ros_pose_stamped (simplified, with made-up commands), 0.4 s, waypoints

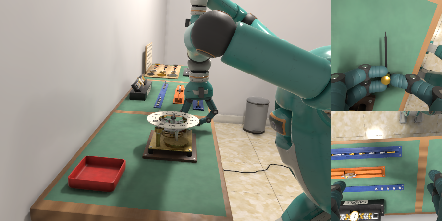R 416 -338 212, 0 0 -100, 0 100 0, 126, tips 0 -75 146, 12 74 147, -12 74 147. L 397 -55 18, -6 -2 -100, -98 -19 6, 3, tips 0 13 129, 12 -7 131, -12 -7 131. Base. Camera 446 903 355, 6 -95 -30, -100 -8 5
right_pose: {position: {x: 0.4163, y: -0.3379, z: 0.2122}, orientation: {x: 0.000, y: -1.000, z: 0.000, w: 0.000}}
right_gripper: {position: 0.1261}
right_thumb: {thumb_x: 0.0000, thumb_y: -0.0749, thumb_z: 0.1456}
right_index: {index_x: 0.0115, index_y: 0.0736, index_z: 0.1467}
right_middle: {middle_x: -0.0115, middle_y: 0.0736, middle_z: 0.1467}
left_pose: {position: {x: 0.3966, y: -0.0546, z: 0.0184}, orientation: {x: 0.772, y: -0.635, z: -0.015, w: 0.028}}
left_gripper: {position: 0.0026}
left_thumb: {thumb_x: 0.0000, thumb_y: 0.0126, thumb_z: 0.1289}
left_index: {index_x: 0.0115, index_y: -0.0072, index_z: 0.1310}
left_middle: {middle_x: -0.0115, middle_y: -0.0070, middle_z: 0.1309}
base: {forward: 0.0000, left: 0.0000, turn_left: 0.000}

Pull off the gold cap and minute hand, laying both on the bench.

right_pose: {position: {x: 0.4162, y: -0.3378, z: 0.2124}, orientation: {x: 0.000, y: -1.000, z: 0.000, w: 0.000}}
left_pose: {position: {x: 0.3961, y: -0.0547, z: 0.0012}, orientation: {x: 0.770, y: -0.638, z: -0.015, w: 0.028}}
left_gripper: {position: 0.0000}
left_thumb: {thumb_x: 0.0000, thumb_y: 0.0096, thumb_z: 0.1277}
left_index: {index_x: 0.0115, index_y: -0.0042, index_z: 0.1290}
left_middle: {middle_x: -0.0115, middle_y: -0.0041, middle_z: 0.1287}
base: {forward: -0.0001, left: -0.0001, turn_left: 0.000}
